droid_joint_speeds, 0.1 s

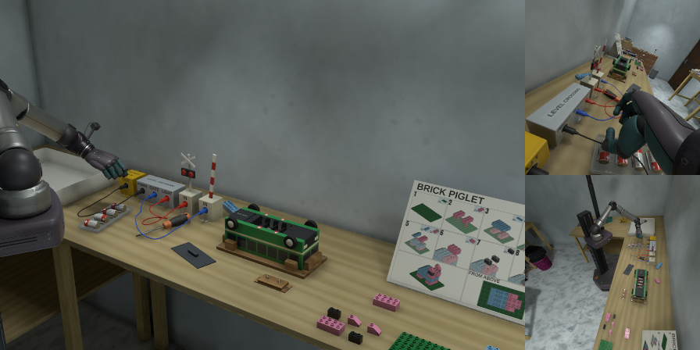R joints -96 68 -42 77 -14 63 143, 396 424 124, 43 -1 -90, 49 -84 24, 14, tips 17 27 106, 17 68 107, 6 43 74, -10 40 66, -21 39 60. Torso joints 761. Base. Camera 28 -1599 943, 38 85 -37, 91 -41 0

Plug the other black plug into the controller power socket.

[-0.09, -0.09, -0.02, 0.13, -0.01, 0.00, 0.02, 0.86, 0.000, 0.000, 0.000, 0.000, 0.000, 0.000, 0.000, 0.000, 0.000, 0.000, 0.000, 0.000, 0.000, 0.000, 0.000, 0.000, 0.000, 0.000, 0.00]
